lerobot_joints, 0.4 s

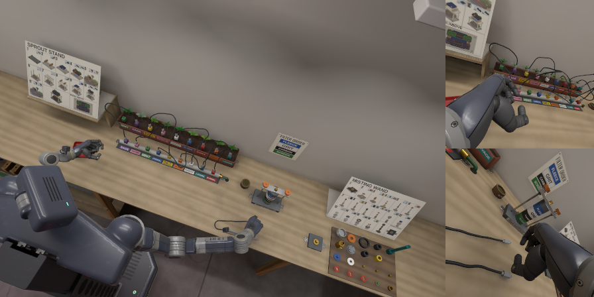R joints 68 38 2 62 38 -64 -73, 395 -706 74, 17 -31 -93, 97 -12 22, 12, tips 17 28 106, 17 66 108, 6 44 74, -10 41 66, -21 39 60. L joints 31 1 -6 123 51 -80 24, 444 157 215, 23 -81 -54, -96 -26 -1, 12, tips 18 -28 106, 17 -67 108, 6 -43 74, -10 -40 66, -22 -39 60. Torso joints 568. Base. Camera -71 -465 1471, 53 4 -85, 31 -94 15
{"right_j1.pos": 68.0, "right_j2.pos": 37.9, "right_j3.pos": 1.9, "right_j4.pos": 61.6, "right_j5.pos": 37.8, "right_j6.pos": -63.5, "right_j7.pos": -72.7, "right_grip.pos": 13, "right_thumb_x.pos": 17.2, "right_thumb_y.pos": 27.8, "right_thumb_z.pos": 106.2, "right_index_x.pos": 17.4, "right_index_y.pos": 66.1, "right_index_z.pos": 107.6, "right_middle_x.pos": 6.3, "right_middle_y.pos": 43.6, "right_middle_z.pos": 74.3, "right_ring_x.pos": -10.1, "right_ring_y.pos": 40.5, "right_ring_z.pos": 66.4, "right_little_x.pos": -21.4, "right_little_y.pos": 39.1, "right_little_z.pos": 59.7, "left_j1.pos": 30.6, "left_j2.pos": 1.4, "left_j3.pos": -5.9, "left_j4.pos": 122.7, "left_j5.pos": 50.9, "left_j6.pos": -80.4, "left_j7.pos": 23.8, "left_grip.pos": 12, "left_thumb_x.pos": 17.8, "left_thumb_y.pos": -28.0, "left_thumb_z.pos": 106.0, "left_index_x.pos": 17.4, "left_index_y.pos": -66.7, "left_index_z.pos": 108.0, "left_middle_x.pos": 6.0, "left_middle_y.pos": -43.0, "left_middle_z.pos": 74.3, "left_ring_x.pos": -10.0, "left_ring_y.pos": -40.4, "left_ring_z.pos": 65.9, "left_little_x.pos": -21.5, "left_little_y.pos": -39.3, "left_little_z.pos": 59.8, "t1.pos": 568.0, "forward.pos": 0.0, "left.pos": 0.0, "turn_left.pos": 0.0}

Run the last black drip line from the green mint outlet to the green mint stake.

{"right_j1.pos": 70.3, "right_j2.pos": 37.1, "right_j3.pos": -2.0, "right_j4.pos": 56.9, "right_j5.pos": 32.5, "right_j6.pos": -54.2, "right_j7.pos": -88.8, "right_grip.pos": 13, "right_thumb_x.pos": 17.2, "right_thumb_y.pos": 27.7, "right_thumb_z.pos": 106.2, "right_index_x.pos": 17.5, "right_index_y.pos": 66.6, "right_index_z.pos": 107.6, "right_middle_x.pos": 6.2, "right_middle_y.pos": 43.8, "right_middle_z.pos": 74.5, "right_ring_x.pos": -10.2, "right_ring_y.pos": 40.5, "right_ring_z.pos": 65.6, "right_little_x.pos": -21.2, "right_little_y.pos": 39.1, "right_little_z.pos": 60.0, "left_j1.pos": 35.0, "left_j2.pos": -1.1, "left_j3.pos": -1.3, "left_j4.pos": 122.9, "left_j5.pos": 59.5, "left_j6.pos": -88.9, "left_j7.pos": 15.5, "left_grip.pos": 12, "left_thumb_x.pos": 18.0, "left_thumb_y.pos": -28.0, "left_thumb_z.pos": 105.7, "left_index_x.pos": 16.9, "left_index_y.pos": -66.7, "left_index_z.pos": 107.5, "left_middle_x.pos": 6.0, "left_middle_y.pos": -43.1, "left_middle_z.pos": 74.5, "left_ring_x.pos": -9.8, "left_ring_y.pos": -40.1, "left_ring_z.pos": 65.1, "left_little_x.pos": -21.2, "left_little_y.pos": -38.6, "left_little_z.pos": 59.1, "t1.pos": 568.0, "forward.pos": 0.0, "left.pos": -0.2, "turn_left.pos": 0.0}
